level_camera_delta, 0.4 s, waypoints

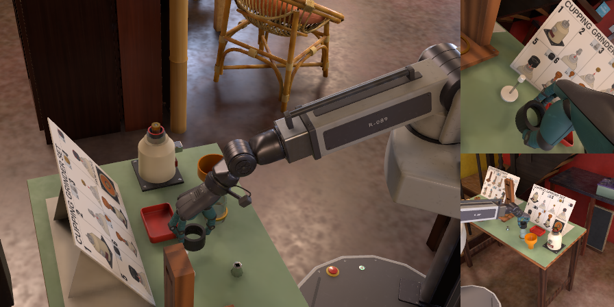R -27 1068 966, 0 100 -1, -94 0 -34, 52, tips 15 13 122, 24 80 123, 6 80 123, -8 29 64, -17 31 56. Camera 1132, 4 64 77, 100 -6 0

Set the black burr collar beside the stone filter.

R501534497500506500485t502523495i498486499m500488497r500500498l500499502
